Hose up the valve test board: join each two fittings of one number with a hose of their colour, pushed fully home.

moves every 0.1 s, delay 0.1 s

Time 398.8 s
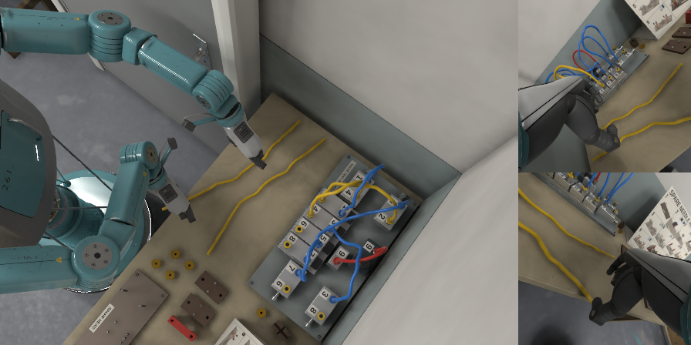C575 R441844319500600500558500418036t515512611i515582612m507544574e410770274 L485812344500600500428500569035t515488611i515419612m506457574e409768401

hold
R500502500
R500511501
R500520501
R500521500
R500517499
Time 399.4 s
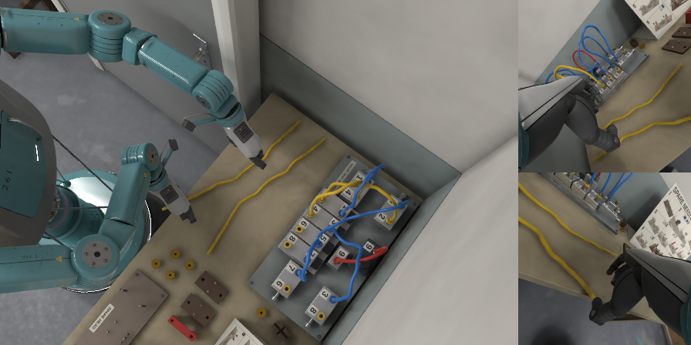C575 R441849319500600500558500418036t515512611i515582612m507544574e409772276 L485812344500600500428500569035t515488611i515419612m506457574e409768401

R502509496
R505503493
R509501488
R512501483
R514500480
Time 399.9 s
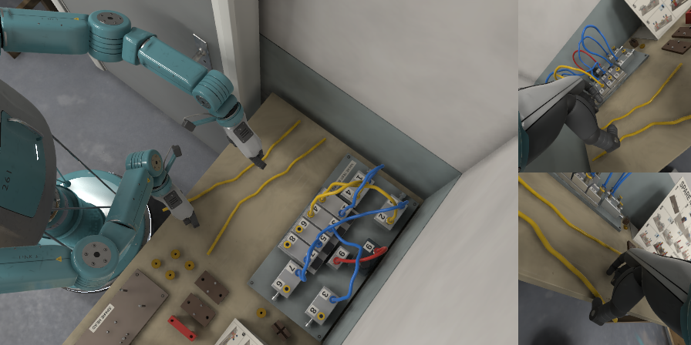C575 R443853316500600500558500418035t515512611i515581612m507544574e408774275 L485812344500600500428500569035t515488611i515419612m506457574e409768401

R513501482t501501500e504494489
R508501489i501500500
hold
R501500499
hold
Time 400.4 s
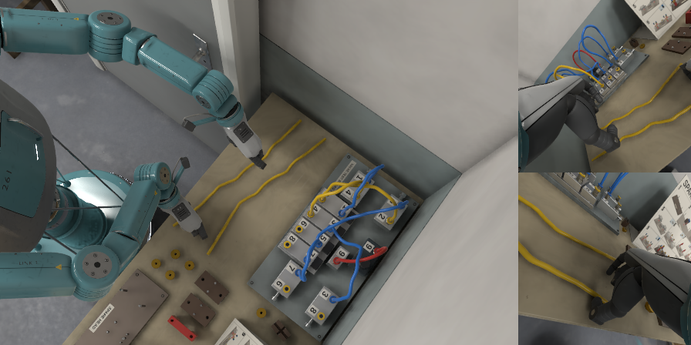C575 R448853309500600500558500418035t515513611i516581612m507544574e409772270 L485812344500600500428500569035t515488611i515419612m506457574e409768401

hold
Ri499500500
hold
R498500498500496500500t500502500i500498500
R494498495500490500500t500507500i501493499m500500498
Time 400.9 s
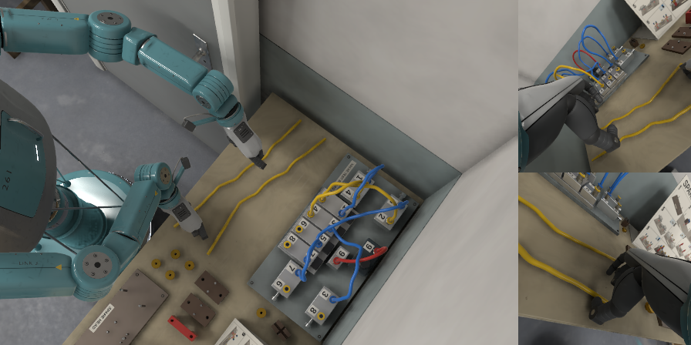C575 R448853309500600500558500419035t516513611i515581612m507544574e409772270 L485812344500600500428500569035t515488611i515419612m506457574e409768401

R493499495500489500500t501512498i502488497m500500497
R494501499t500512498i501489497m500500497
R496503503t500496497i500504497m499500502
R497503504t500495497i500503498
R497502503t500496497i500500499m500500503
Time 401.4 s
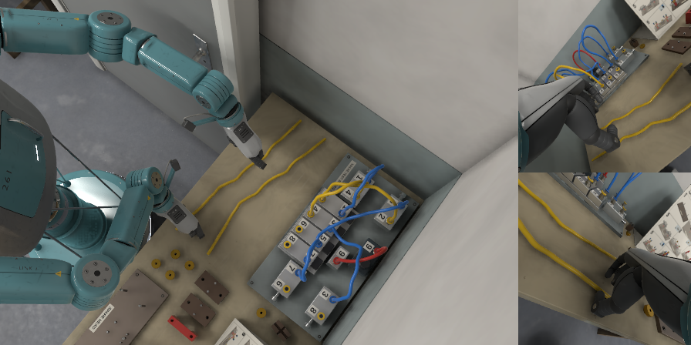C575 R445854309500600500567500426023t516521608i516573608m506544573e409772265 L485812344500600500428500569035t515488611i515419612m506457574e409768401

R496502504
R496502505t501504499i501495500
R496502504t501504500i501496500
R497502503t501509500i500495500
R497502503t501505501i500499500
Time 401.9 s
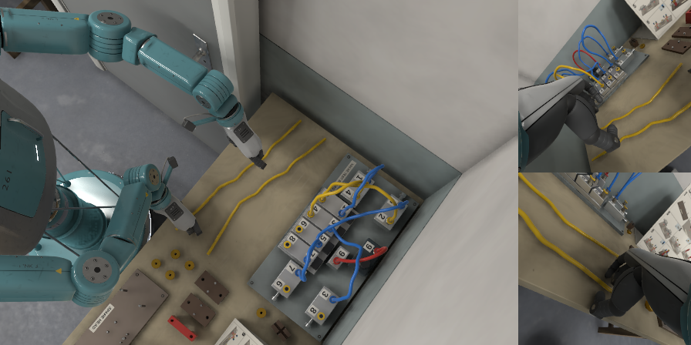C575 R443855311500600500567500426019t517522606i517568607m506544574e409773267 L485812344500600500428500569035t515488611i515419612m506457574e409768401

R498502502t500501499i500496499m500500498
R498502502t500503498i501493497m500500497
R499503501t501507497i502489496m500500497
Rt501508498i502491497m500500497
Rt501507499i501493499m500500497
